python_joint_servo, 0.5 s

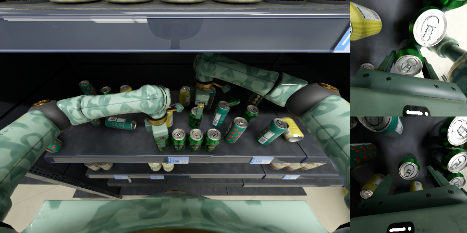R joints 78 25 -79 90 119 -118 19, 466 -104 137, 1 0 -100, -100 10 -1, 92. L joints 69 24 -81 115 115 -122 55, 337 60 96, 0 0 -100, -97 -26 0, 65. Torso joints 691. Base. Head 0 50. Camera 89 0 525, 64 0 -77, 0 -100 0
right.servo_j([1.368, 0.438, -1.372, 1.573, 2.077, -2.062, 0.328])
right.gripper.move(0.092)
left.servo_j([1.209, 0.426, -1.410, 2.011, 2.002, -2.124, 0.962])
left.gripper.move(0.065)
torso.move(0.691)
base.move(0.000, 0.000, 0.000)
head.move(0.001, 0.873)

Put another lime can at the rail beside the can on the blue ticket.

right.servo_j([1.260, 0.428, -1.388, 1.539, 1.927, -1.964, 0.330])
left.servo_j([1.174, 0.417, -1.417, 1.993, 1.954, -2.110, 0.942])
left.gripper.move(0.055)
head.move(-0.002, 0.872)
